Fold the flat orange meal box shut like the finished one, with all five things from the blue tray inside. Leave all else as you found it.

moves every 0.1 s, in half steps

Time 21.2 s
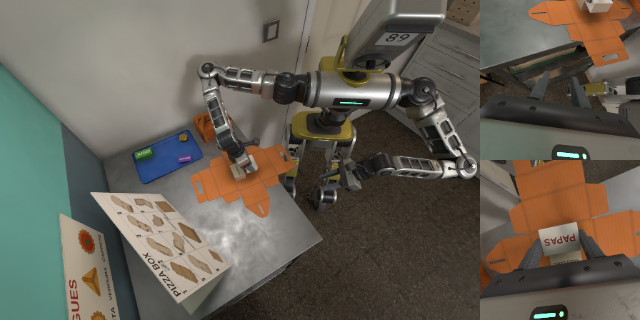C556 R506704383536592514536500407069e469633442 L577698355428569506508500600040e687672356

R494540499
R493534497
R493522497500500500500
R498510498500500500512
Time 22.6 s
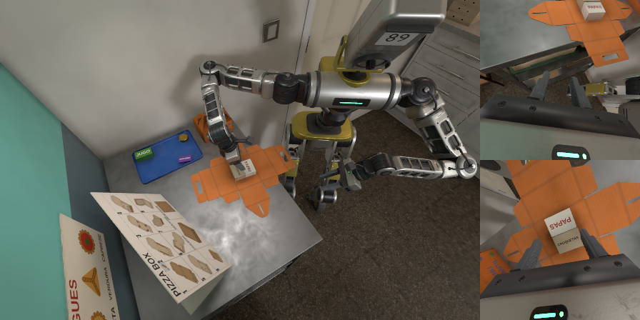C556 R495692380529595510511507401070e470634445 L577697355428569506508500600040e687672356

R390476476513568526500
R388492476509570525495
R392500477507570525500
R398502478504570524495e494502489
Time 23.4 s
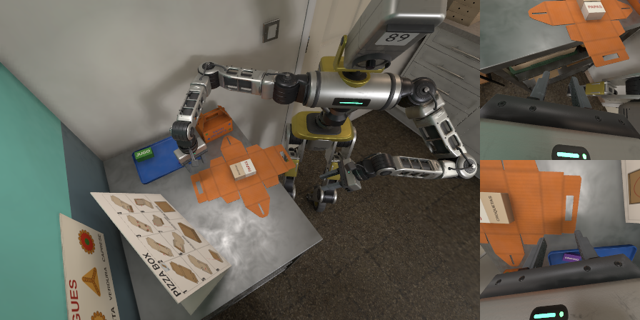C556 R450690371500600499415499447053e469633442 L577698355428569506508500600040e688672356

R410500496489570518500
R409500504485570517500
R411500512484570515500
R411500523483570515500e503506514
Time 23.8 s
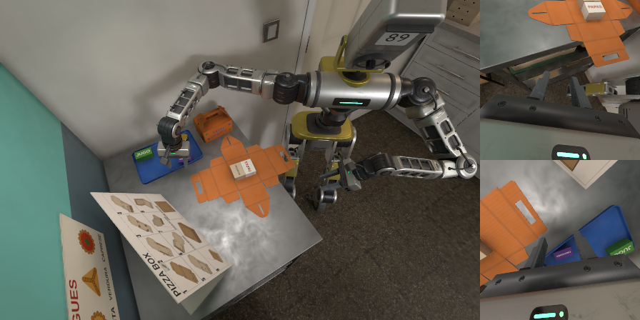C556 R430690373485599492401485499053e469632442 L577698355428569506508500600040e688672356

R412498530478570514500e504508520
R416498542476568513500e507504527
R421498555474568511500e510502535
R425498567471568509500e516504542
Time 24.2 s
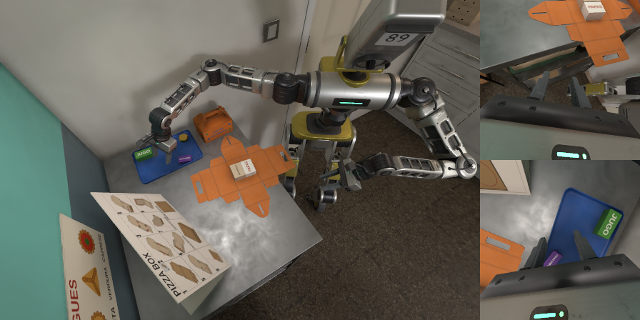C556 R412690384470594485417482553053e471634448 L577698355428569506508500600040e687672356

R427498579469566508500e520510545 Le500502500
R423502587467562508500e522514543
R421510590467558506500e518514533
R432520572476542504500e506516511
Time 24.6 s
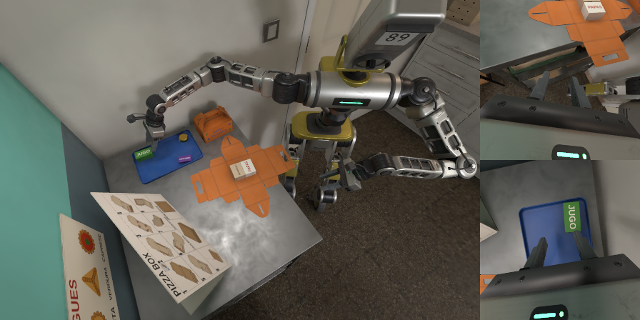C556 R395691403458588480450496587053e476636457 L577698355428569506508500600040e687672356

R445526545486524503500
R467518520492512501500
R485508509
R496502503
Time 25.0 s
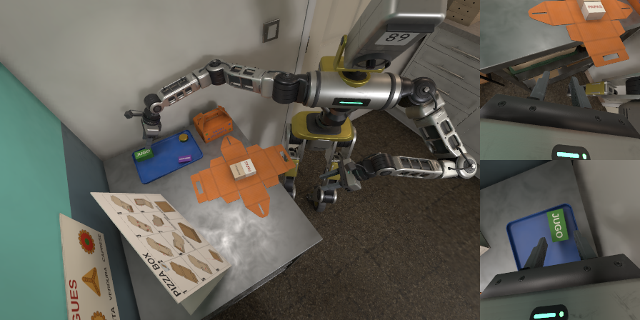C556 R389695408455587479458500591053e475639455 L577698355428569506508500600040e687672356

hold
R500500500500500500500
R500500500
R500504498500500500506
R492520489500496500500
R482540481500492500500
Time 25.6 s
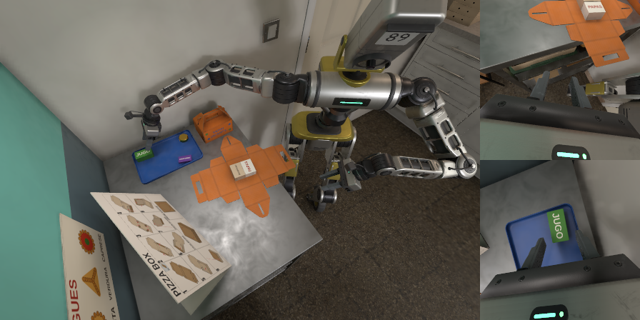C556 R388696407456587478457500590059e474639454 L577698355428569506508500600040e687672356

R476554478500494500500
R474556480500496500500
R479544488
R484530493500498502495
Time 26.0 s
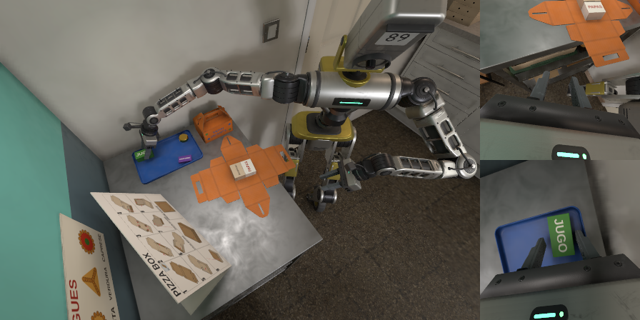C556 R383708402457587477453500588059e470641444 L577698354428569506508500600040e687672356

R491514496
R498504498500500500495
hold
R500500500500500500495
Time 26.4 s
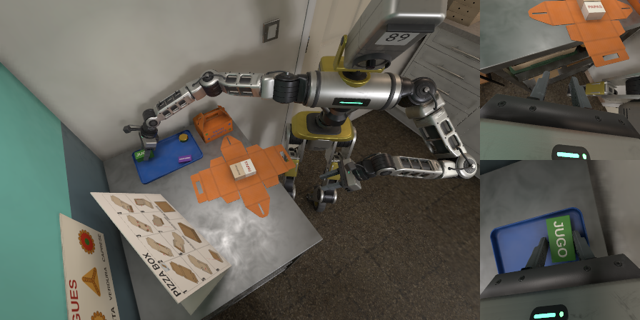C556 R381710402456587477453500588049e470642442 L577698355428569506508500600040e687672356

hold
R500500500500500500495
hold
R500500500500500500495
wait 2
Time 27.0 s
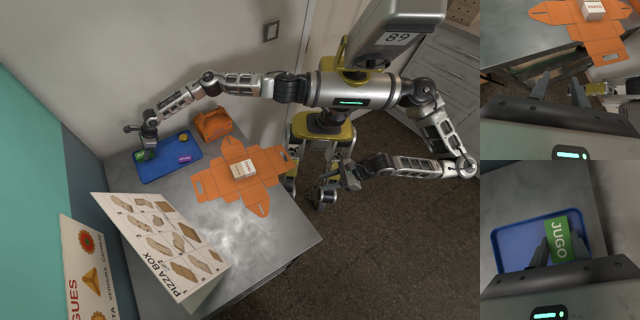C556 R381710402456587477453500588041e470642442 L577698355428569506508500600040e687672356

hold
R500464500500500500505
R506430499502496500500
R533424490519472505500
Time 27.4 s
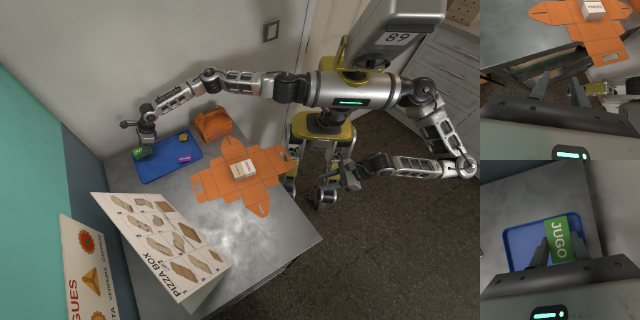C556 R383700402457587477449498586041e470640444 L577698355428569506508500600040e687672356

R558436481536448510500
R573458476543438510500e515484540
R578482473544434508500e516490532
R577496474544432506500
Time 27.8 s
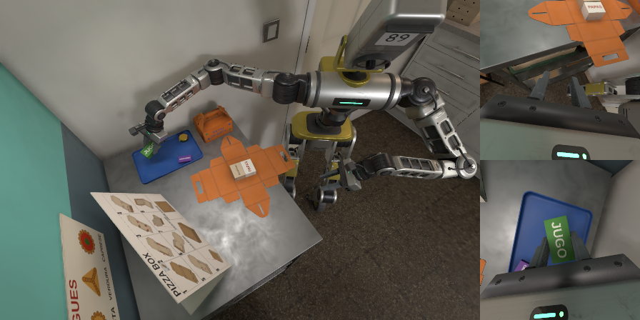C556 R399692396459590486417470548041e474636453 L577697355428569506508500600040e687672356

R575500474542432505500
R571502477541432503500
R567502478541432503500
R563502480541432501500e497492494
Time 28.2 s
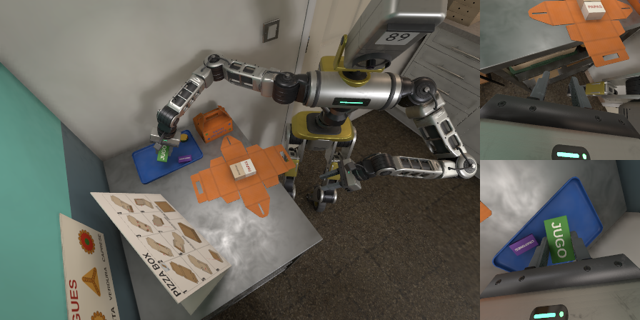C556 R414693391462592495409461489041e474632454 L577698355428569506508500600040e687672356

R562502483540432499500
R562500483540432497500
R562500484540432495500
R561500487539432493500
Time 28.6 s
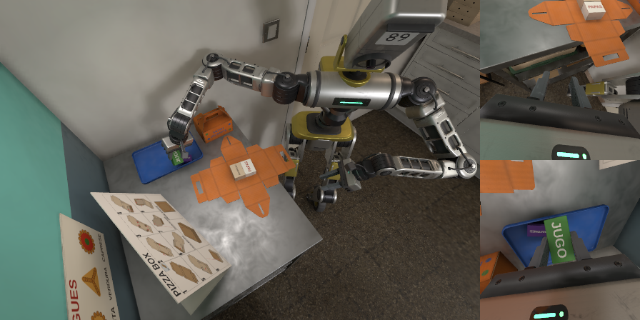C556 R428693388464593504429476434041e473630452 L577698355428569506508500600040e687672356

R559500489539432491500e493498485
R559500489536430487500
R559500489536430487500
R559500491536432487500
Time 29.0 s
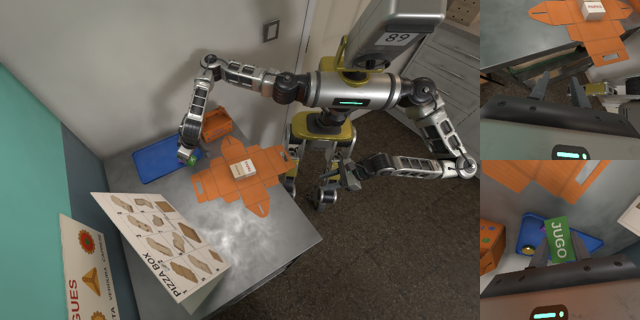C556 R441693385468594513473505404041e472629448 L577698355428569506508500600040e687672356

R559500491536432483500
R560500493533430482500
R562500493533430482500
R562498495533432480500e491510471
